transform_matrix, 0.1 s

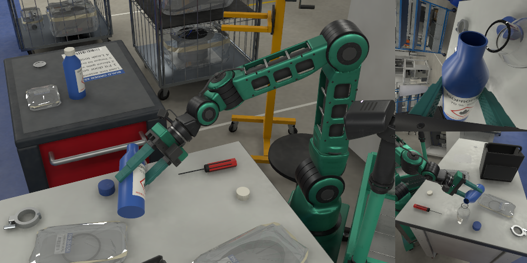R 699 331 1126, 46 73 -50, -25 -43 -87, 64. Camera 169 1099 1951, 32 -74 -59, -92 -39 0
matrix: 0.852 -0.252 0.459 0.699 -0.523 -0.432 0.734 0.331 0.013 -0.866 -0.500 1.126; gripper: 0.064

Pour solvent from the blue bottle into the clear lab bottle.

matrix: 0.852 -0.270 0.449 0.699 -0.523 -0.398 0.754 0.331 -0.025 -0.877 -0.480 1.129; gripper: 0.054
